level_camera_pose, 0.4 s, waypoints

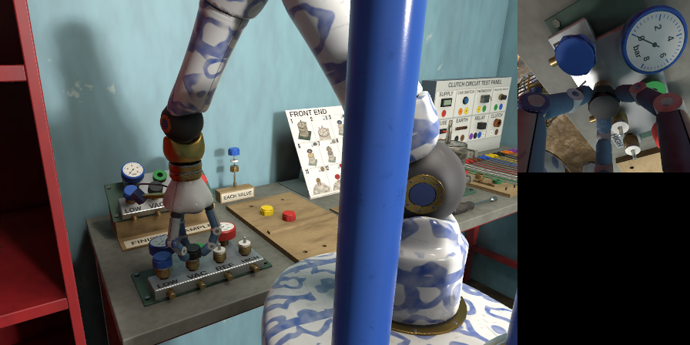R -135 350 652, 0 100 1, 42 -1 91, 29, tips 0 -22 145, 20 11 145, -19 11 145. Base. Camera 407, 0 29 96, 100 1 0
R466588413500600501542499591029t500500500i500500500m500500500 B500500500

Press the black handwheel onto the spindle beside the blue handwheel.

R466591413501600500542499591014t500526485i467481476m535480474
